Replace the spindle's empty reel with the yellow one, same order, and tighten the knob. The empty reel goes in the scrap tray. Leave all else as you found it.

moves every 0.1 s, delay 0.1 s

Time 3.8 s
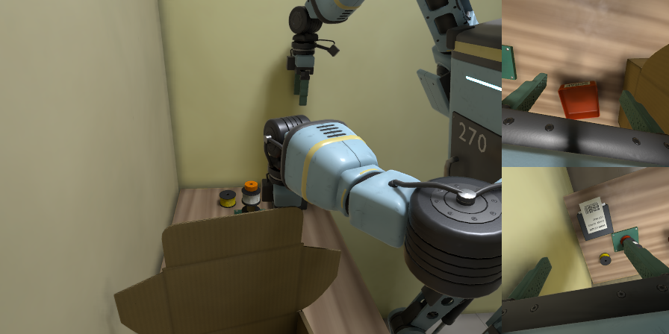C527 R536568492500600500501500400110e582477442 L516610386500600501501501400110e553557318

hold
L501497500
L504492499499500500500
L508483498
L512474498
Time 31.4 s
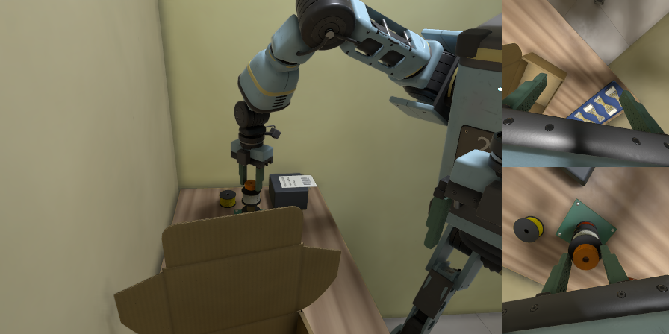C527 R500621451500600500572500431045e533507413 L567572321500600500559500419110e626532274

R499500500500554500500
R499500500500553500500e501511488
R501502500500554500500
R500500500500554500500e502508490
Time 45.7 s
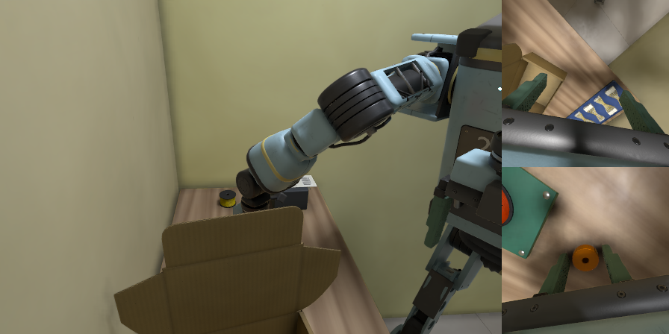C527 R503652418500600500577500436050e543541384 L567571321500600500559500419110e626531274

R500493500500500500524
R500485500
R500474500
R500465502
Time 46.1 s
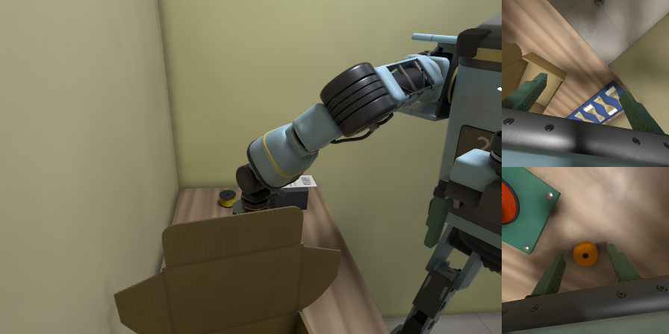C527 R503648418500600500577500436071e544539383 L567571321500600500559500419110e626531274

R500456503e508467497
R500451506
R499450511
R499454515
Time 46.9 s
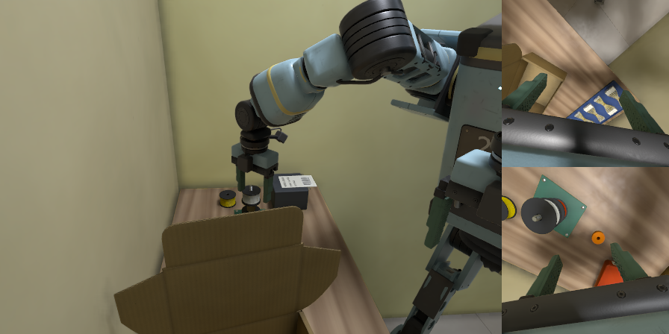C527 R502614429500600500577500437074e548516385 L567572321500600500559500419110e626531274

R496502541
R497507539
R498514530
R498520519e485511517
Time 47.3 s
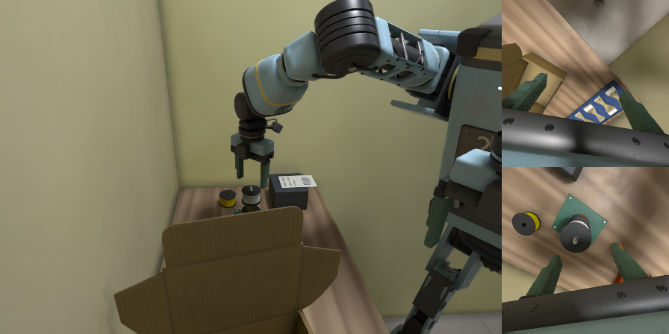C527 R500615447500600500577500437074e539516395 L567571321500600500559500419110e626531274

R499526509e488514512
R500527503
R500522500
R499513500
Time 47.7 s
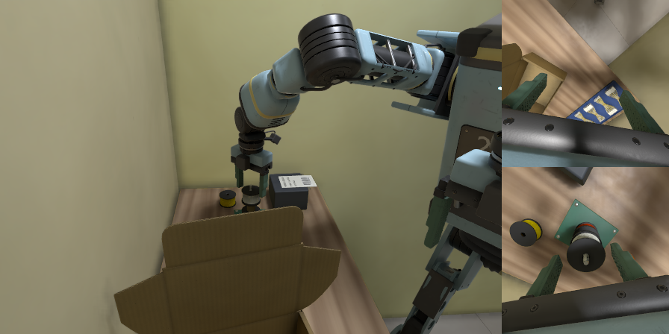C527 R500626451500600500577500437074e534522400 L567572321500600500559500419110e626531274

R500507500
hold
hold
R500499500500500500460
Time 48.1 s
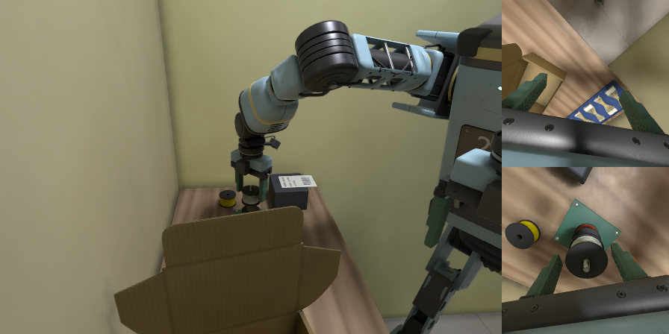C527 R500628451500600500577500437074e533525401 L567571321500600500559500419110e626531274

R500499499500500500460
R500500499500500500460
R500500500500500500460
R500500500500500500490
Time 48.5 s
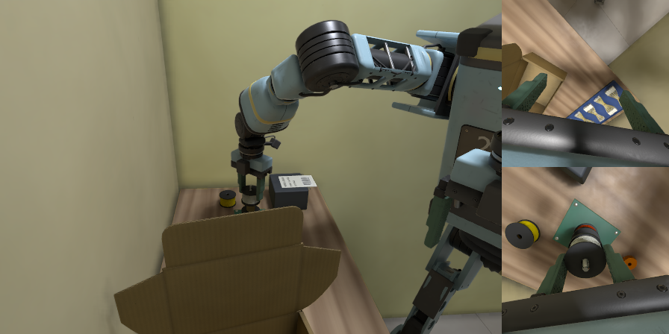C527 R500628451500600500577500437054e533524401 L567571321500600500559500419110e626531274

R500500500500500500490
R500500500500500500490
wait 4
R500495500
R500490500
R499481500
R500475500
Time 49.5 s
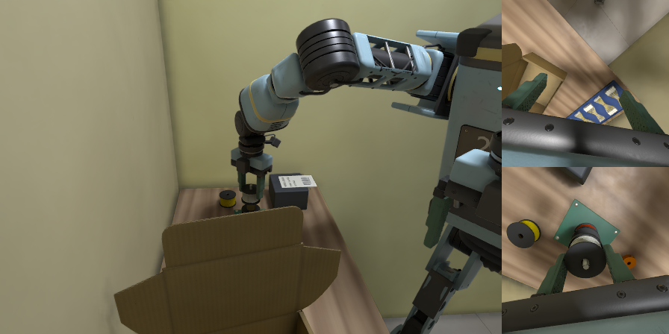C527 R500626451500600500577500437054e533523400 L567571321500600500559500419110e626531274

R500471500
R499471500e507481499
R496474498e507483499
R490478495
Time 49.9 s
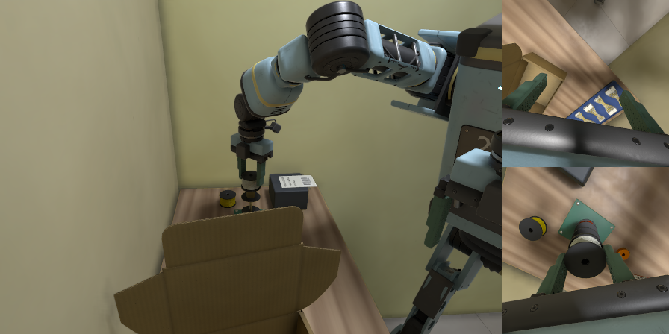C527 R500615451500600500577500437054e536516399 L567571321500600500559500419110e626531274

R479484489500500501500
R471490484
R465495482
R463500481
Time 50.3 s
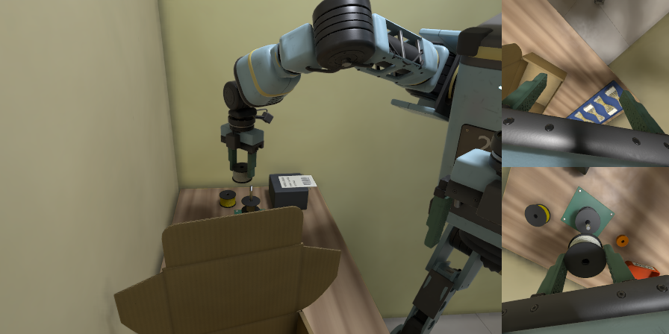C527 R494608447500600500577500437054e538515397 L567571321500600500559500419110e626531274

R467509483
R472516485e490518507
R478528488
R482538490
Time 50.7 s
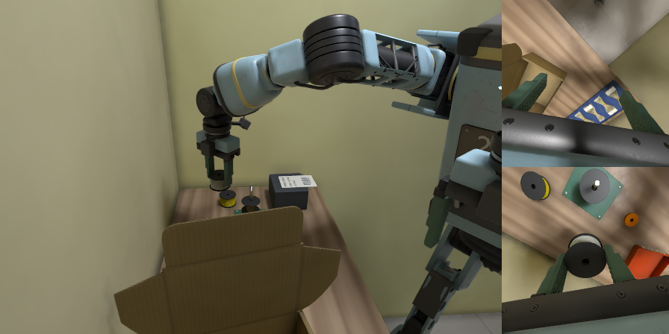C527 R478611439501600501577500436054e534522399 L567571321500600500559500419110e626531274

R486545493
R490547495
R495547498e493532511
R498545499e495530512
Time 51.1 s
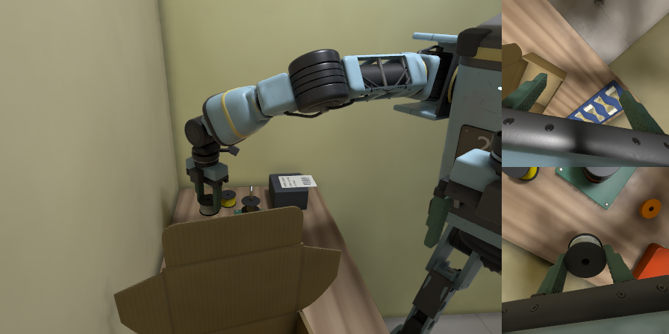C527 R472627436501600500577500436054e530538402 L567571321500600500559500419110e626531274

R499537500e497526510
R500527500
R500518500
R500512500500500500516
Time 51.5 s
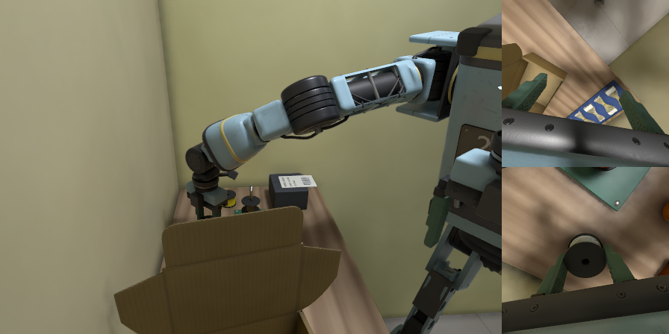C527 R471646435500600500577500436054e529549407 L567571321500600500559500419110e626531274

hold
hold
hold
hold
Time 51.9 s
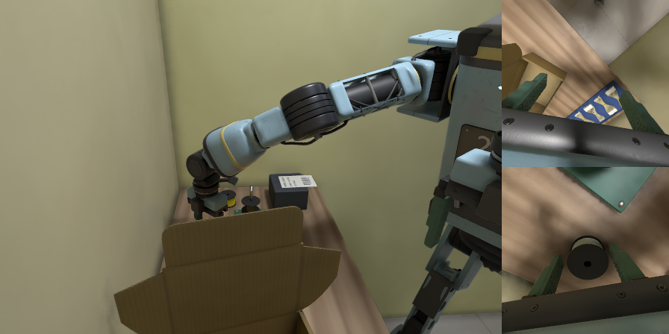C527 R471649435500600500577500436070e529552408 L567571321500600500559500419110e626531274

hold
R500493500500500500504
R500484500
R501470500
R502459500
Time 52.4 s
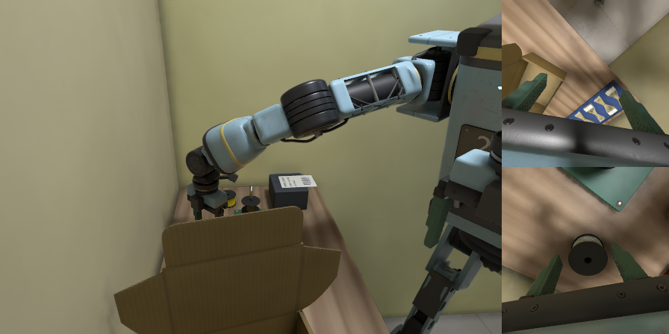C527 R471646435500600500577500436074e529549407 L567571321500600500559500419110e626531274

R505451502
R509449505
R516453508
R522460511e510464490
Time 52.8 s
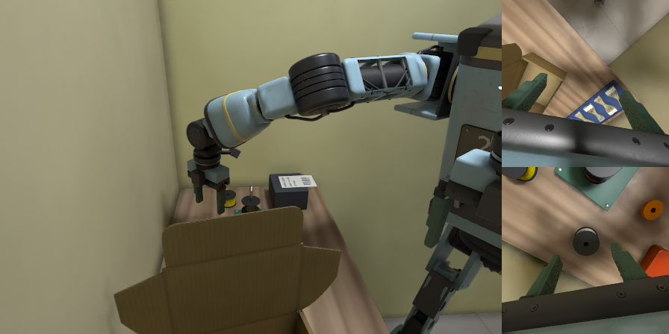C527 R473626436500600500577500436074e531535401 L567571321500600500559500419110e626531274

R528473515
R532485518
R537495520
R540503521
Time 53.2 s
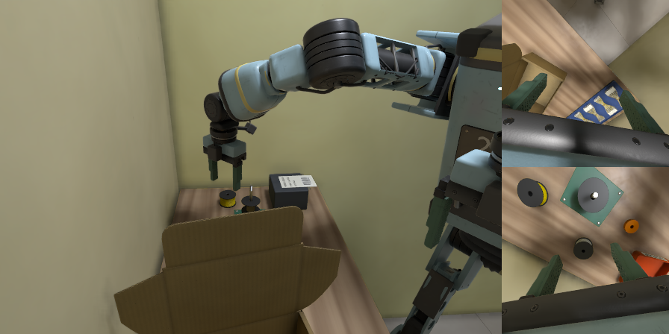C527 R484613442500600500577500436074e536522397 L567571321500600500559500419110e626531274

R534511518e500493503
R524518513
R513529507
R505536503
